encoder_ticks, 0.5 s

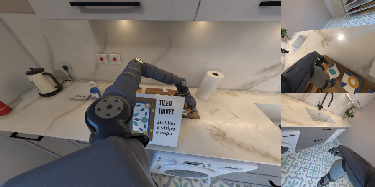R joints 13 62 27 121 68 -103 16, 425 -439 278, 0 0 -100, 100 0 0, 96, tips 15 -12 123, 21 106 124, 4 106 125, -13 107 122, -28 104 102. L joints 85 60 -110 81 127 -41 -61, 561 324 39, 0 0 -100, -50 86 0, 35, tips 15 -12 124, 15 -81 126, 7 -43 74, -10 -40 66, -21 -39 59. Torso joints 826. Base. Head 66 43. Camera 84 75 602, 30 67 -68, 91 -41 0
2191,2752,2356,3425,2820,880,2231,96,15,-12,123,21,106,124,4,106,125,-13,107,122,-28,104,102,3014,2732,796,2964,3493,1583,1349,35,15,-12,124,15,-81,126,7,-43,74,-10,-40,66,-21,-39,59,826,0,0,2048,2798,2538

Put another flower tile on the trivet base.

2193,2753,2354,3425,2820,881,2232,96,15,-12,123,21,106,124,4,106,125,-13,107,122,-28,104,102,2981,2721,807,2944,3502,1595,1326,35,15,-12,124,15,-81,126,7,-43,74,-10,-40,66,-21,-39,59,826,0,0,2048,2798,2538
